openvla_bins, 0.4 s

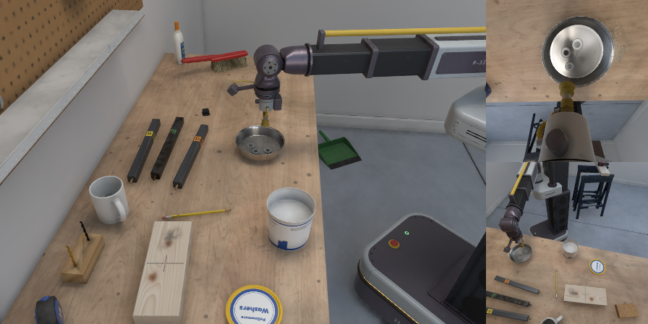R 63 -106 1127, 0 77 63, -11 -63 77, 40. Camera 746, 0 -77 -64

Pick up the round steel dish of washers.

127 128 131 128 127 127 255
